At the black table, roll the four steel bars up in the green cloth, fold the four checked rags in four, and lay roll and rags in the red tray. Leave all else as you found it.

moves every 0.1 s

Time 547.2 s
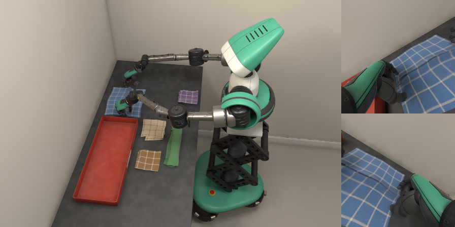C548 R428843622500598482401501510032t515514624i515579626m506544574r490540566l479539559e535782621 L423842566503598517599498489036t515488624i515418625m506456574r491459566l479461559e504778495

L501496500t500499500i500502500m500500501r499500500
Lt500495500i500505500m499500500
R501499500 Lt500501500i500499500m500500501r500500501
hold
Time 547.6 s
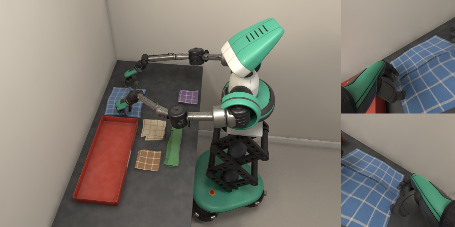C548 R428842622500598482401501510032t515514624i515579625m506544574r490540566l479539559e535781621 L423841566503598517599498489030t515485624i515422625m506456574r490460566l478461559e504778494

hold
R503500499i500499500 L503500500
R507501497500501500500t500502500i500498500 L507501499t500499500
R514502496t500505500i500496500m500500499r500500499 L514501498t500495500i500505500m500500499r500500499e497496484
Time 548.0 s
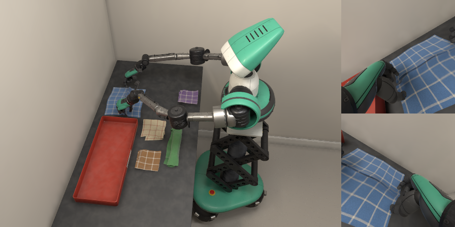C548 R429842621500598483401501511031t515515624i515578625m506544574r490540566l479539559e536782624 L424841565503598517599499489031t515485624i515421625m506456575r490460566l478461559e504778493

R520502494t500502500i500498500m499500500r499500500 L520501497500501500500t500498500i500502500r500501500e497495479
R523502494t500504500i500496500m500500499 L524502497t500496500i500504500r499500500
R523503493499501500500t501507499i501492499m500500497r500500497l500500498e519500525 L524503497t501492499i501507499m500500497r500500497l501499498
R519506494t500502500i500498500m501500500r501500500l501500500e515500519 L520506497500501499500t500498500i500502500m500500501r500499500l501500500
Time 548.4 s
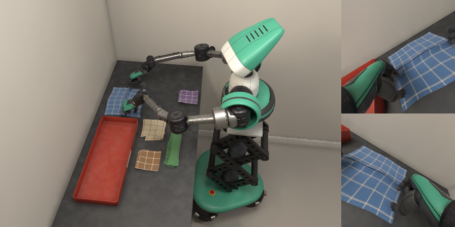C548 R438843619499598483401501512021t515522624i516571625m506543572r490540565l479539558e545784636 L433842564503599517599499488021t515478624i516428625m506456572r490460564l479461558e503776484

R513507496t500498500i500502500m500500502r500500501l500500501e510501511 L513507498t500502500i500498500r500500501l500500501
R507509498500500499500m500500502l500500501e504504504 L507509499m500500502
R503508499 L502508500
R501507499 L501507500
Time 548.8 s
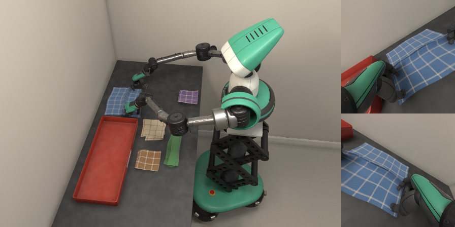C548 R440846618499598483401501513026t515518624i515575625m506543574r490540566l479539560e547785639 L436845564504598517599498488026t515482624i515425625m506456574r490460566l478461560e503778482

R500503499 L500503500
R501504500i499501500
L500502500
hold
hold
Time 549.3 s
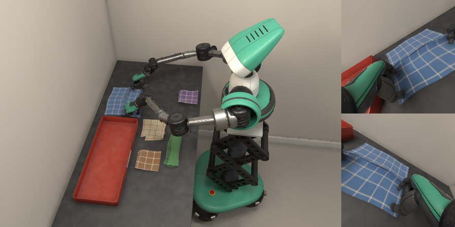C548 R440846618499598483401501513026t515518624i515575625m506543574r490540566l479539560e547785639 L436846564504598517599499488026t515482624i515425625m506456574r490460566l478461560e504778482

R504503500i500501501 L503502500i499500501
R508503499 L507502499
R513504499 L513502498
R516504499i500498500 L516503497
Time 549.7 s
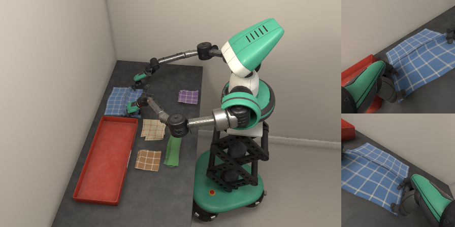C548 R443846618498598483401500513028t515518624i515578626m506543574r490540566l479539560e549785641 L439845564503598517599499488027t515482624i514423626m506456574r490460566l478461560e504778480

R518504498i500497500 L518503498
R518504498i500496499 L517503498i500503499
R518504498 L518503498i500504499e500496492
R519504499i501496499 L518503498e501497491
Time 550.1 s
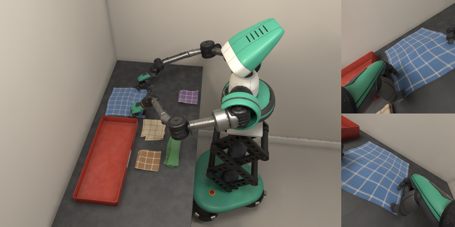C548 R450846617498598483401500513027t515518624i515576625m506543574r490540566l479539560e555785646 L446846563503598517599499488026t515482624i514424625m506456574r490460566l478461560e504778476

R519504498 L518502498i501503500e501499491
R518504498i500497500 L518502498e501501492
R518504498 L517502498
R518504498 L517502498
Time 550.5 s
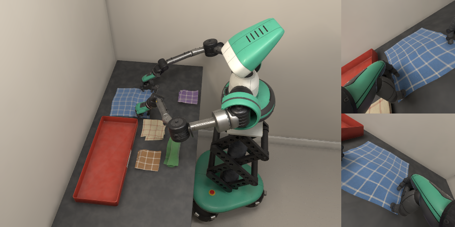C548 R457846616498599483401500513025t515519624i515575625m506543574r490540566l479539560e560785650 L453846562503598517599499488025t515482624i515426625m506456574r490460566l478461560e504777473

R519504499i500499501 L517502497
R518504499 L517502498i500501500
R516504499 L515502498
R512504499 L511502499
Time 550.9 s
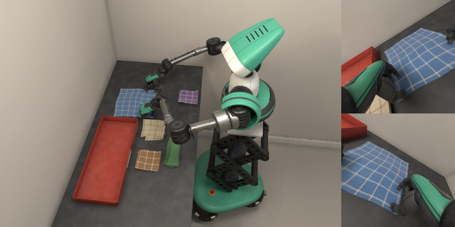C548 R463846615498599483401500513027t515519624i515577626m506543574r490540566l479539560e565785653 L459846561503598517599499488026t515482624i515426625m506456574r490460566l478461560e505778470

R508504500 L507501499i499500500
R504502500t500499500 L503500500t499501500i499499500
R502497500i500497499 L501494500t500501500
R499491500t500499500i500498499 L498488500t500501500i500499500
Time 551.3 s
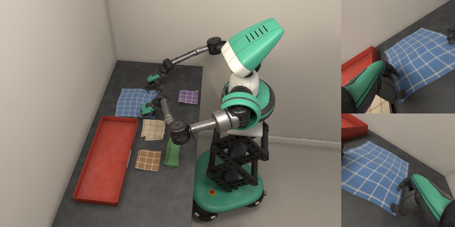C548 R464846615499599483401501513026t515518624i515574625m506543574r490540566l479539560e566784654 L460844561504598517599498488027t515482624i515425625m506456574r490460566l478461560e505777469

R491485501 L491484501i500499500
R484484502t500499500i500502500 L484485502t500501500i500499500e497489506
R476487503i500503500 L475487503i500499500
R469489504t500499500 L469489504i500499500
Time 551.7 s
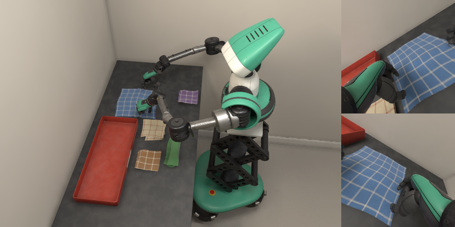C548 R457840616500598483401502512028t515517624i515576625m506543574r490540566l479539560e562783652 L453839562504598517599498488028t515483624i515424625m506456574r490460566l478461560e504774471

R466490504e473496483 L466490504
R467489504e473495482 L467490504
R473491503e478495484 L472491503
R480493502 L479493503
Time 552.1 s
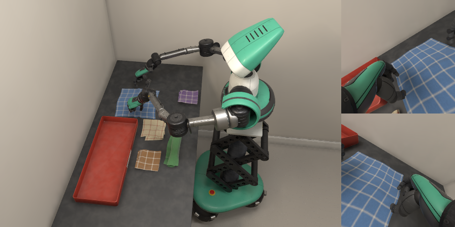C548 R445837618500598482401502512029t515517624i515577625m506543574r490540566l479539560e552781645 L440835563504598517599498488028t515483624i515423625m506456574r490460566l478461560e503773477

R489496502 L489496502
R496498501 L496498500
hold
hold
